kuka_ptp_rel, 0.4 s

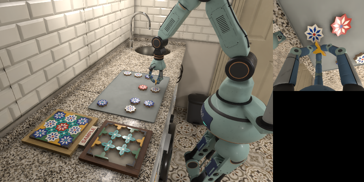R joints 35 25 119 4 32 26, 343 -244 58, -1 0 -100, 43 -90 0, 16, tips 0 -15 146, 14 8 145, -15 10 146. Torso joints 316. Base. Camera 485 795 596, -1 -86 -51, -100 0 3

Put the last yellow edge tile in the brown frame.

PTP_REL {A1 -12.71, A2 -2.61, A3 2.42, A4 -0.89, A5 -0.06, A6 2.16}
GRIP(1.4)
SET_thumb({thumb_x 0.0, thumb_y 1.2, thumb_z -0.2})
SET_index({index_x -1.3, index_y -1.1, index_z -0.2})
SET_middle({middle_x 2.3, middle_y -2.0, middle_z -1.4})
